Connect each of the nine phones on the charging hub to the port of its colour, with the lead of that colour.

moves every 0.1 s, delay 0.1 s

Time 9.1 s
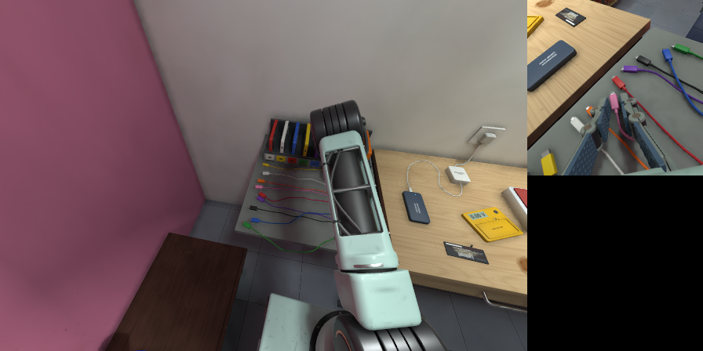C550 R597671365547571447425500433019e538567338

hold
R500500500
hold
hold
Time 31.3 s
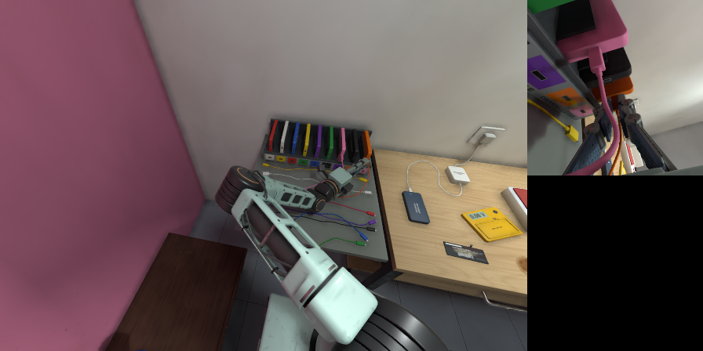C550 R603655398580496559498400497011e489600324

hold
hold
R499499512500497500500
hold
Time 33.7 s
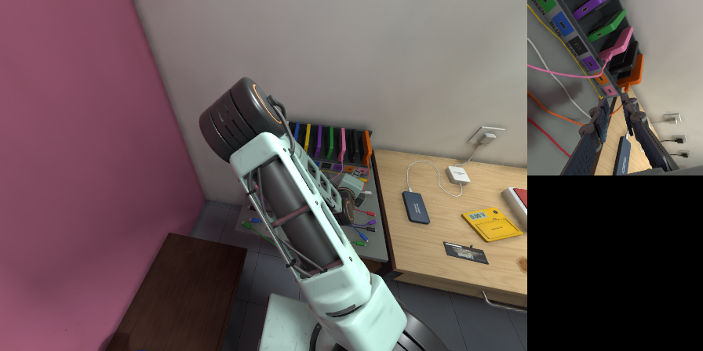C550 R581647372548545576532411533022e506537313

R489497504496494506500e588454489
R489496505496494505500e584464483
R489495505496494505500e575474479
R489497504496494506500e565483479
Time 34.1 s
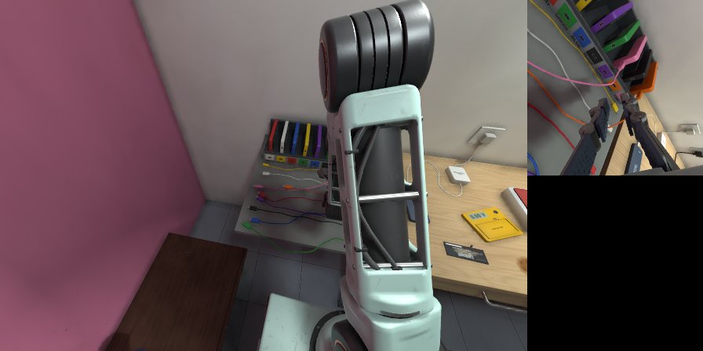C550 R575647373537554576537417541022e540522308

R490497504496494506500e557488478
R488497505495493507500e555492476
R484498505494492508500e551494473
R481498505493491509500e545497473
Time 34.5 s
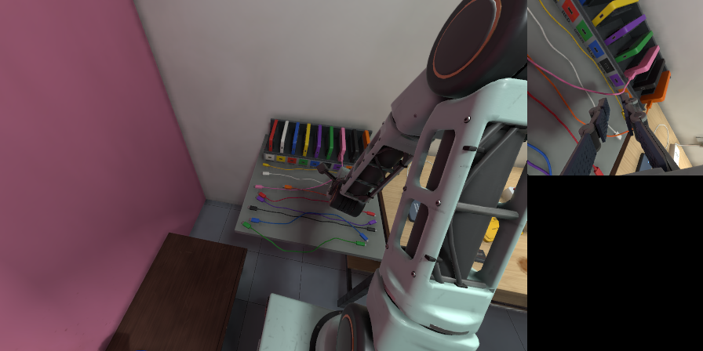C550 R570646374527561575540422549022e558518301

R479499505492490511500e539499475
R478499506492489512500e532501479
R476500506491489512500e527503483
R476500506491489512500e524506489
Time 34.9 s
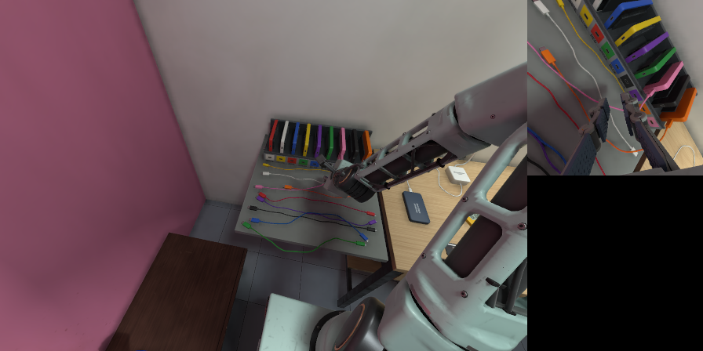C550 R559646376503573568543437565022e576518289

R476500506491489513500e522508494
R477500506491489512500e520510499
R476501506491489512500
R475501506491490512500
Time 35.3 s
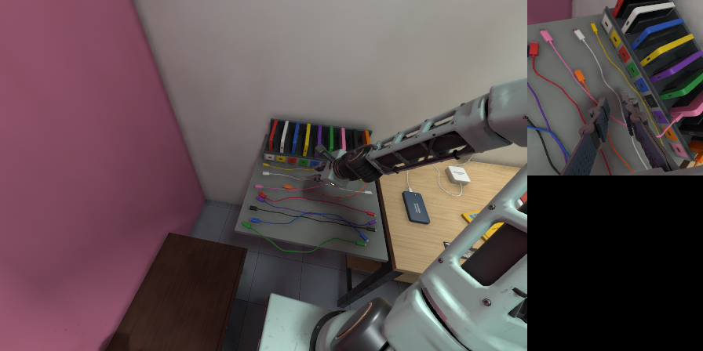C550 R549646378479580556541455580022e583521289

R475502506491490512500
R476505505492490512500e506515518
R478509505492489513500e505519523
R480513505491489512500
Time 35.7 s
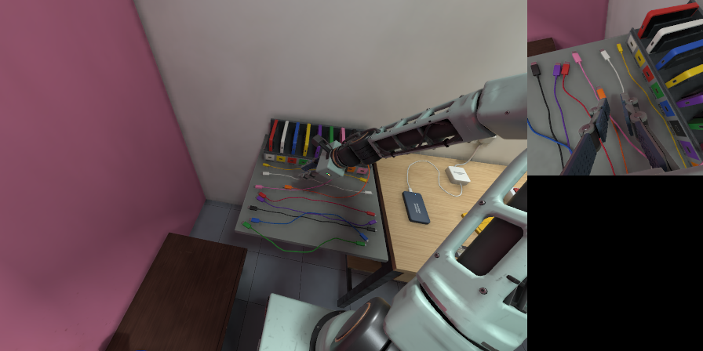C550 R539647380460581542535471589022e584525294

R484519505491490512500
R490523504491490511500e505532531
R496523503492491510500e501531530
R498521502494492509500e499529526
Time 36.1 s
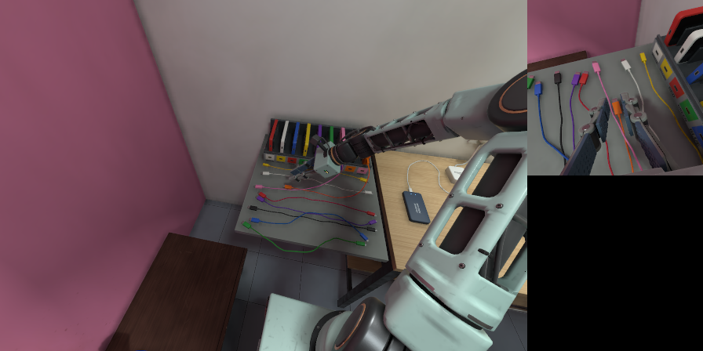C550 R532655382440577522524490597022e586537307

R501520501496494507500e497525521
R501516501497497504500e496518515
R500508500e498508507
R500502500500500500500
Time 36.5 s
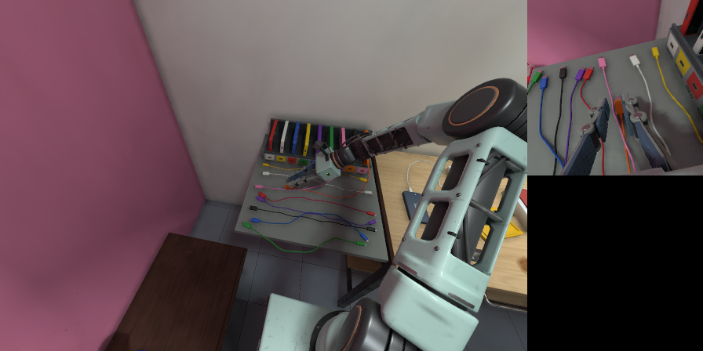C550 R532663382430571511515500599022e585548317

hold
hold
hold
R500506502500501500500e496502504
R500512503500502500500e493505508
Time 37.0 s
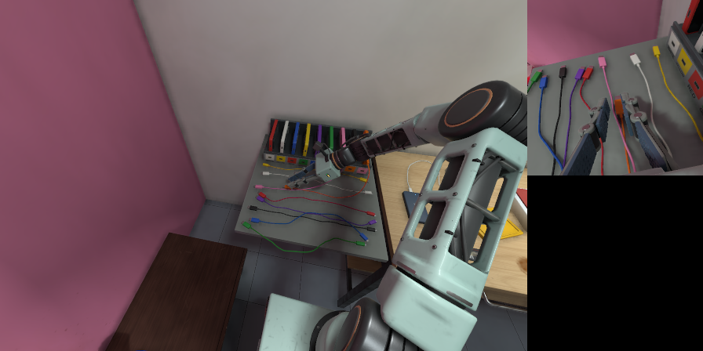C550 R532664383430571511515500599022e584549318

R500514504500502500500
R501512505500503500500
R501511506
R501509506
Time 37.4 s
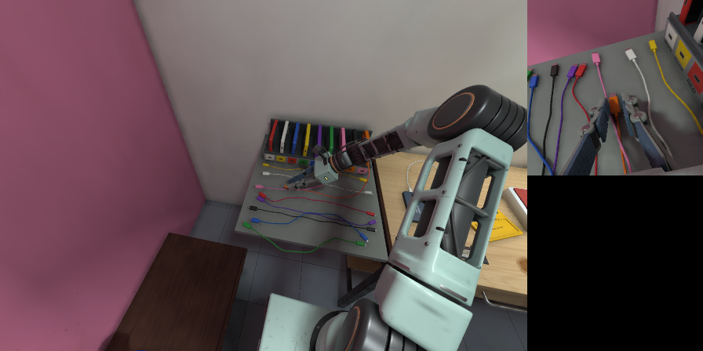C550 R532669384430570513518500598022e584552320

R501510506
hold
hold
R501503504
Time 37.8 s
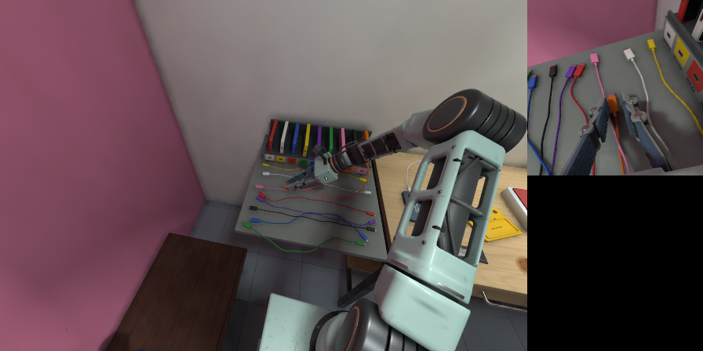C550 R532670386429570512518502598023e583554322

R501498503
R501496499502500498500
R501495494
R502499498
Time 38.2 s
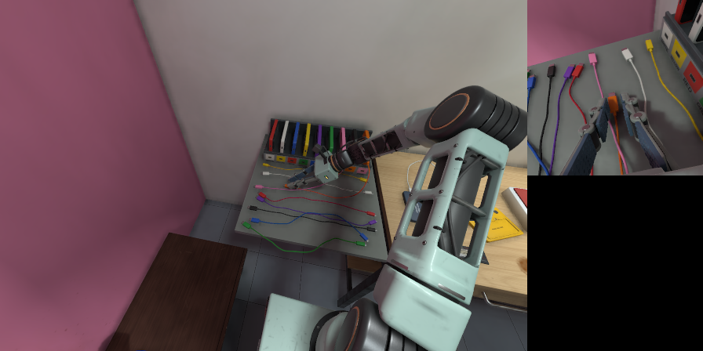C550 R533669385430571512518500598022e583552320

R502504504
R501506507e493507508
R501506507e491505508
hold
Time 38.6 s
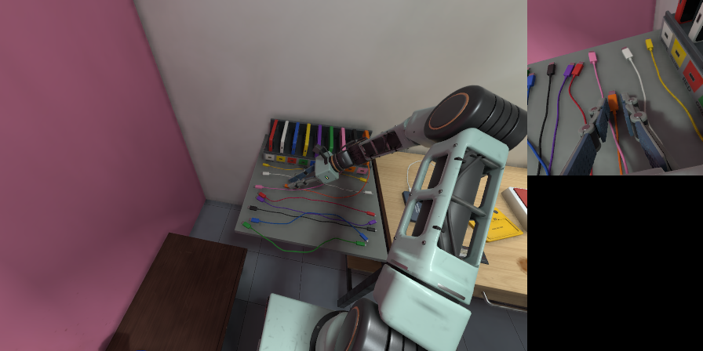C550 R533669386430571513518500598023e582552321

R500504503500500500500
hold
hold
R498497499500502500500
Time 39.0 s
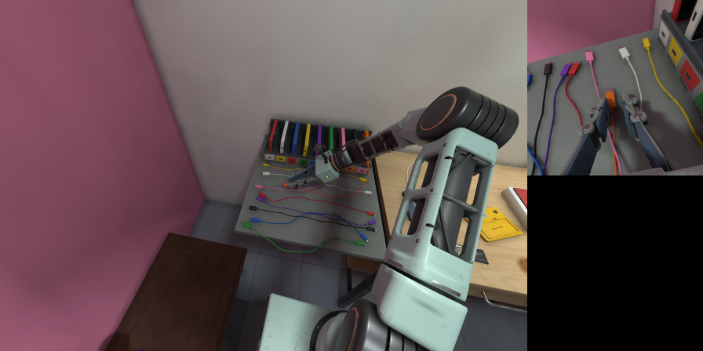C550 R534670387430571512518500598023e581553322

R497494498500504500500
R496496497501505499500
R497503497500504500500
R499507500500502500500
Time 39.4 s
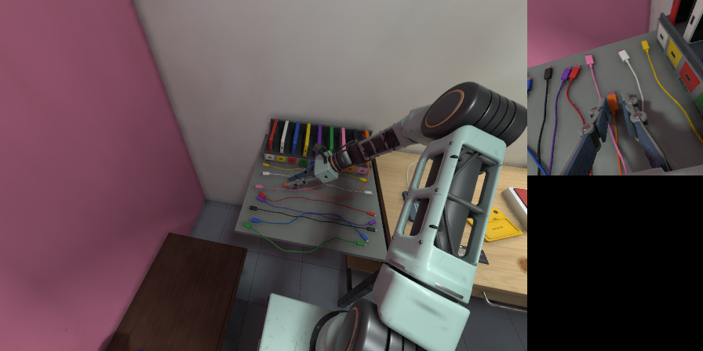C550 R533669386431571516522500597022e581550321

R500508502500501500500
hold
R500502501
hold
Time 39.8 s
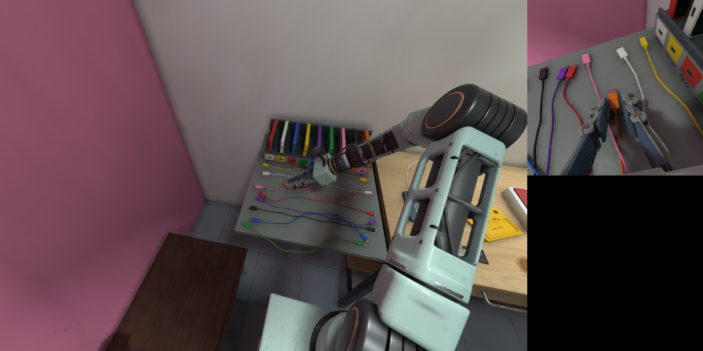C550 R532671387431571517524500597022e582552321

hold
hold
hold
hold
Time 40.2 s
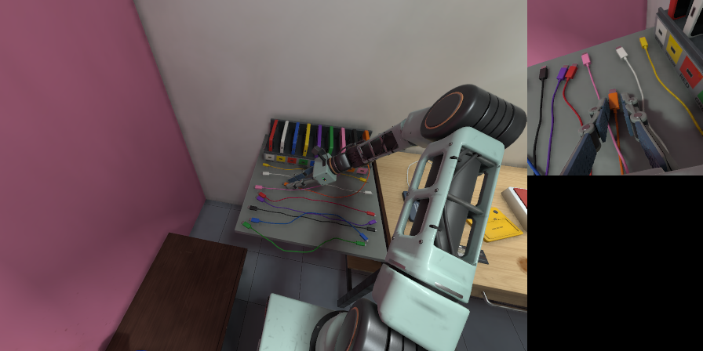C550 R532671387431571517524500597022e582552321

R500501500500500500478
hold
hold
hold
hold
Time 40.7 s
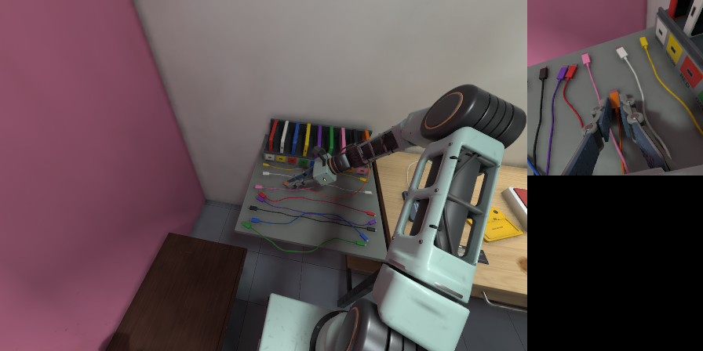C550 R532671387431571517524500597016e582552321

hold
hold
R500500500
R502494500500501500500
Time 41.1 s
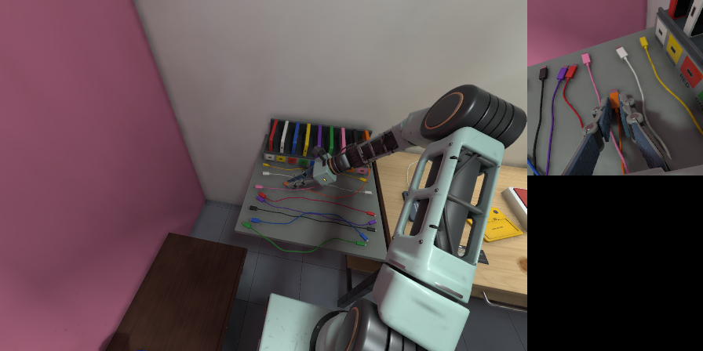C550 R532671387431571517524500597015e582552321

R506483499500502500500
R509473497500506500500
R511467495500511500500e504468475
R513465493500515500500
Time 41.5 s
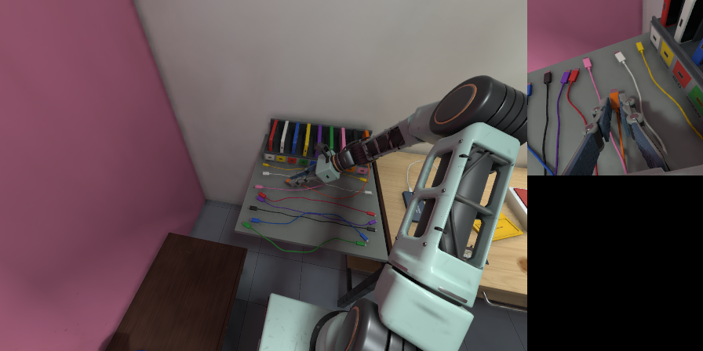C550 R535664386432571521529500596015e581546317

R516464489500517500500
R517468484500517501500
R520473478500517501500
R522480473500517501500
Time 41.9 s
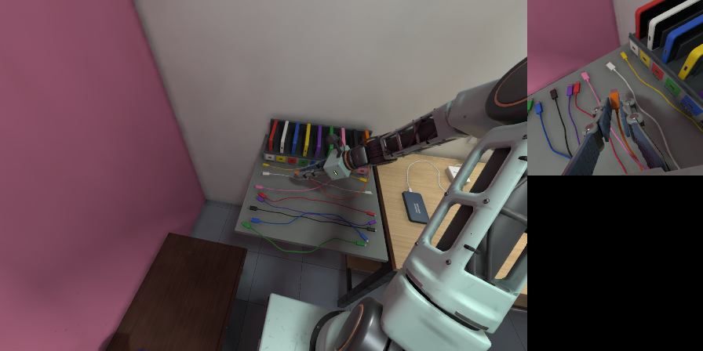C550 R541649381440571537552499585015e582530302

R523486468500517501500e504478459
R524492469500517500500e504483462
R527496472500517500500
R530498479500517500500
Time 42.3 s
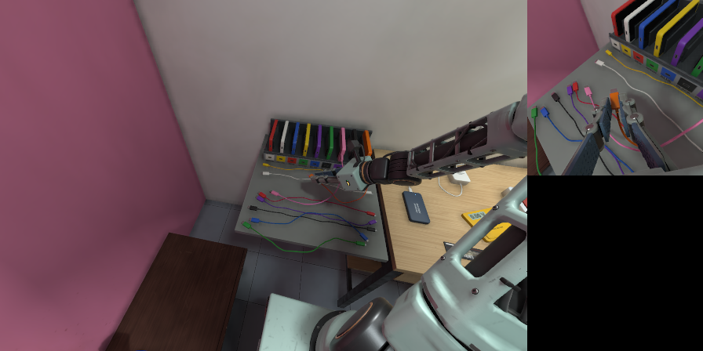C550 R551642368452570552573499568015e583519284

R533499491500517500500
R533500502500518501500
R532501512500518500500
R531502518500518500500
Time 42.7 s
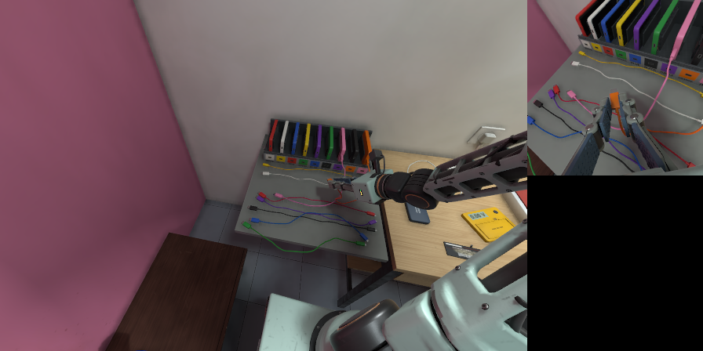C550 R567642364469570565590500543015e584516276

R529502521500518500500
R529502521500518500500
R528502522500518500500
R528505522500518499500
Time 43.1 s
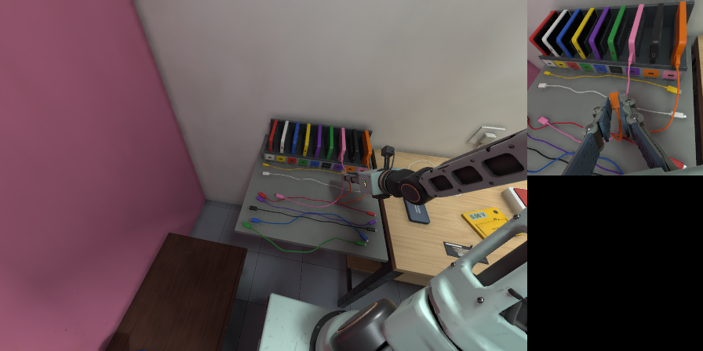C550 R580643373487570570599500517015e582518282

R526509523500518499500
R521516523501518500500
R515526521501518500500
R509533517500515499500
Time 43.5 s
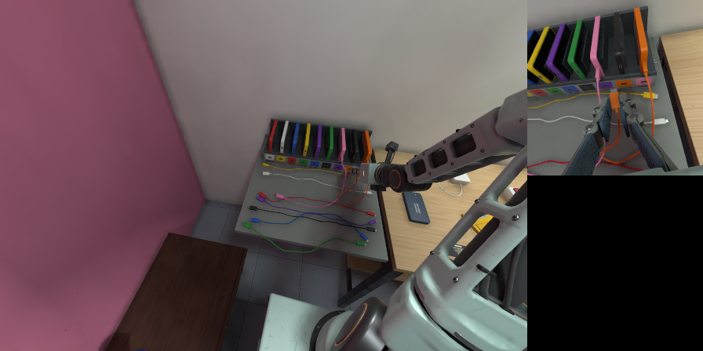C550 R590649383506570572600501491015e576523297

R505535515500509499500
R503530513
R502522512
R501513509
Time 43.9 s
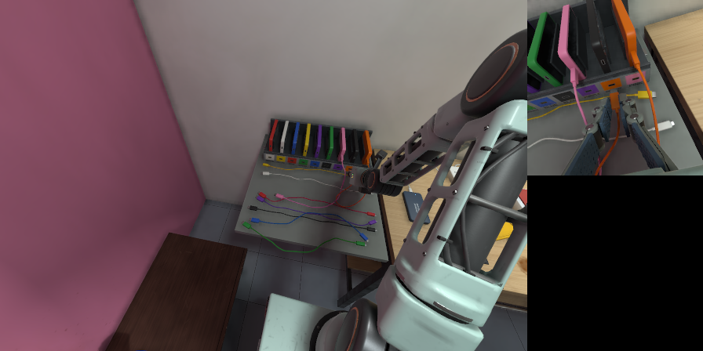C550 R593663389515570570598500480015e575533310

R501505505
hold
hold
hold
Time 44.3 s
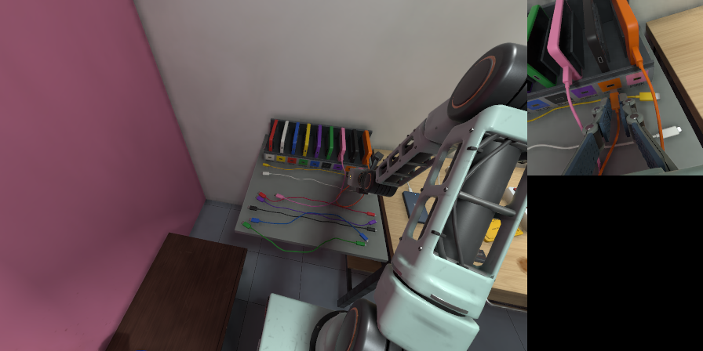C550 R593665391515570570598500480015e576534311

R499499501499498500500
R498498502499497500500
R499498503
R501500504500499500500
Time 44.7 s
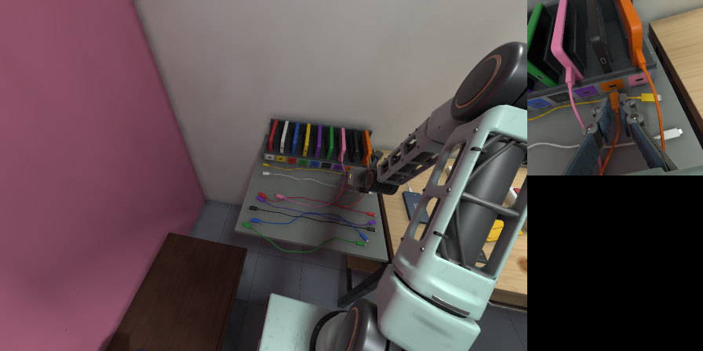C550 R593664392513570570598500482015e576534311

R501501504
R501500503
R501499503
R501499504
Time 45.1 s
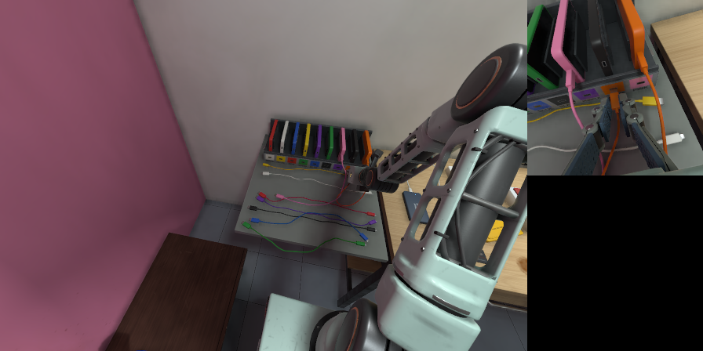C550 R593665393512570570599500483015e577534311

R501499507501500500500
R501498509502500500500
R502498512
R503497515503500499500
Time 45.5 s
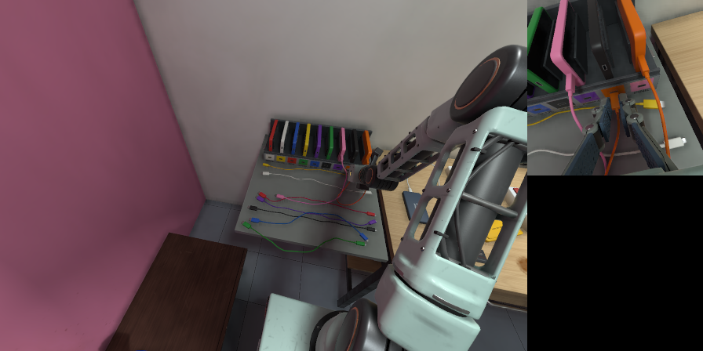C550 R594664395512570570598500483015e577535311

R503496516504500499500
R503494518505500499500
R503495516
R502496511504499499500
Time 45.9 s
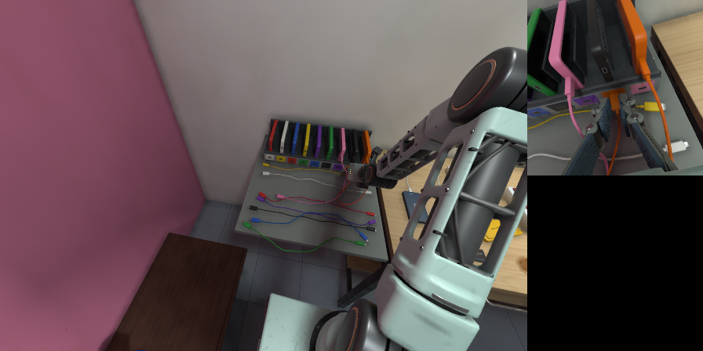C550 R594665397512570570598500482015e577536312

R501497506502499499500
R500498503
R500499500501500500500
R499499498500500500500
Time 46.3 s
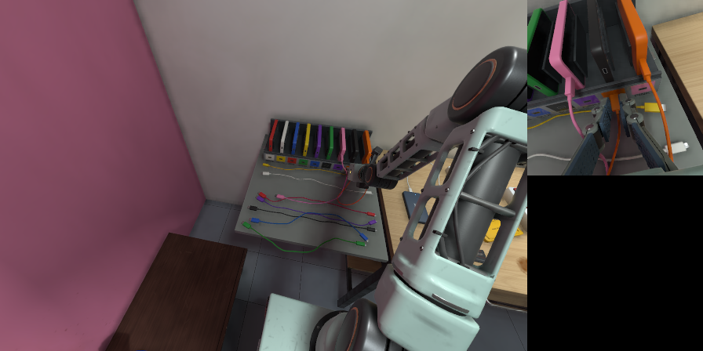C550 R594665396512570570598500483015e577535312

hold
hold
R500499499500500500510
R500498499500500500508
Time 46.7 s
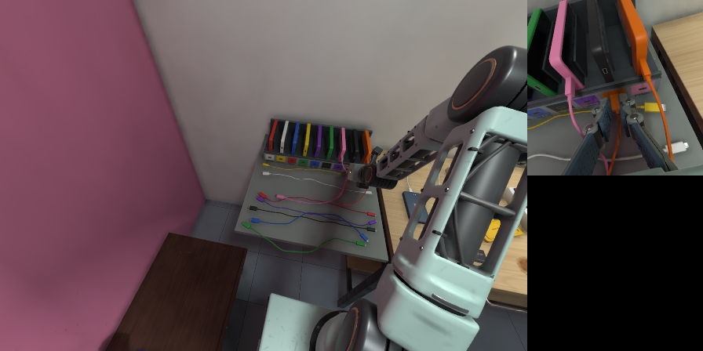C550 R594665396513570570598500482017e577535312

R499494494
R497490486500499500500
R495484477500497500500
R494482469501494501500
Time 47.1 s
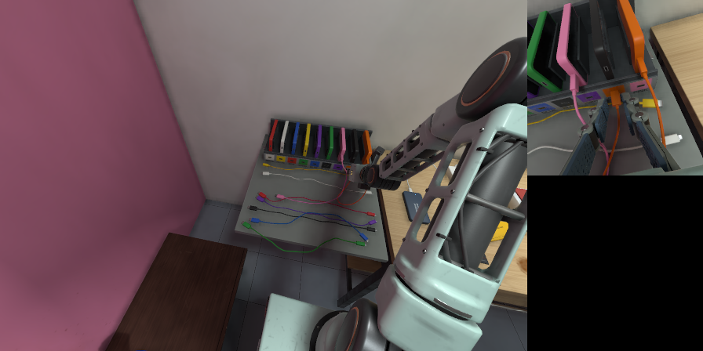C550 R593660390511570570599500484025e577530307

R494480465501489501500
R494479464502484501500
R493475467502481502500
R489474472502481502500
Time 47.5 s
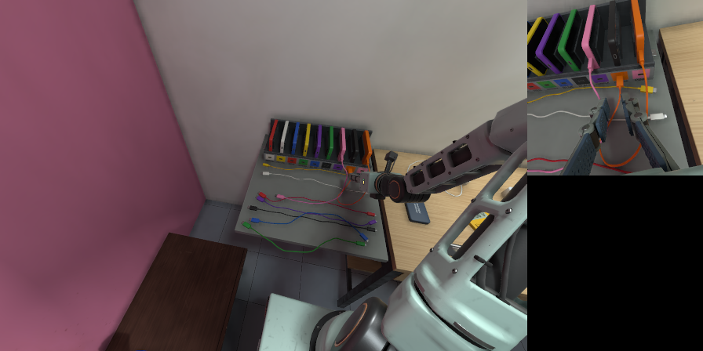C550 R590652377498569573600501502023e583524294

R479480480502481501500
R466489489502481501500
R460497496501482502500
R458501499501481502500
